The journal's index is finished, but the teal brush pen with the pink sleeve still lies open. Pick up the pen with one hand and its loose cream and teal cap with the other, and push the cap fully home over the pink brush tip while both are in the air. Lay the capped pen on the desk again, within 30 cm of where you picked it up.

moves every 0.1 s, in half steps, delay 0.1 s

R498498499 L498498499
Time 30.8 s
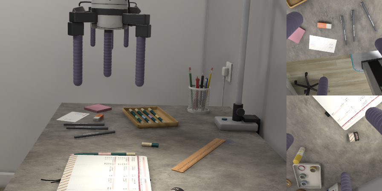C512 R484532448500600500489500599116e392432441 L474530599500600500511500401116e381435583

E492491
E474470
E456449
E450442
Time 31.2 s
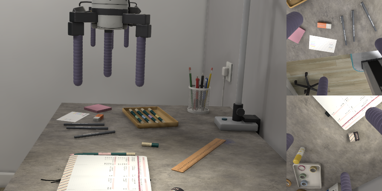C512 R484532448500600500489500599116e392432441 L474530598500600500511500401116e381435583

E463457
hold
hold
hold
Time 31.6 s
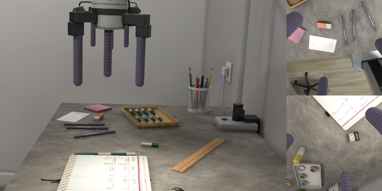C512 R484532448500600500489500599116e392432441 L474530598500600500511500401116e381435583

hold
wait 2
R498508500500502500460 L501506494500502500460
R498520500500508500460 L507516483500506500460
R498548502500516500460 L518536465500514500460
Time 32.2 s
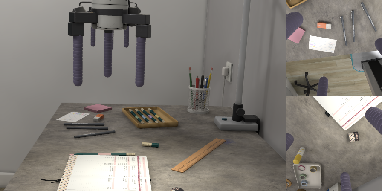C512 R484533448500600500490500599115e392432441 L474531598500600500510500401116e382435583

R498572502500522500460 L529554446500522500460
R499586504500526500467 L535566437500526500462
R499590508500530498500 L538570433500528498500
R496590513500530498500 L536570433500528498500
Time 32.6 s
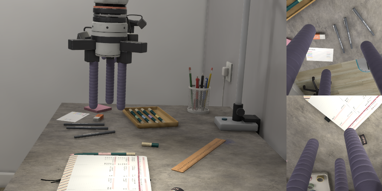C512 R484547448499600500506500600042e398436444 L480542588499600500496500400075e389441580

R495588519500528498500 L536568433500528498500
R495582528500530498500 L538568433498528498500
R494574534500530500500 L536570433498528498500
R493558543500528500500 L536570433500528498500
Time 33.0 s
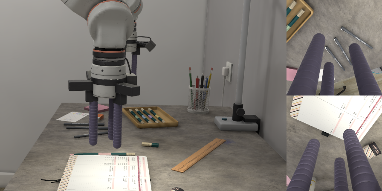C512 R484567452500600500529500596042e405443451 L489558573500600500474500403042e400451575

R491540551500528498500 L538568433500526498500
R492522560500530498500 L538568433500526500500
R491510567500530500500 L535568435500528500500
R491504578500528500500 L535566435498528498500
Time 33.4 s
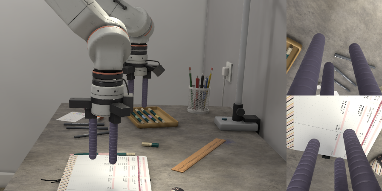C512 R482577463500600500549500587042e408448461 L498574558499600500454500411042e409466568

R490504585500528500500 L532560442498524498500
R489502591500530500500e499516542 L521542461500516498500
R488502595500530500500e505514521 L512522478500510498500
R486500597500528500500e508516513 L504506490
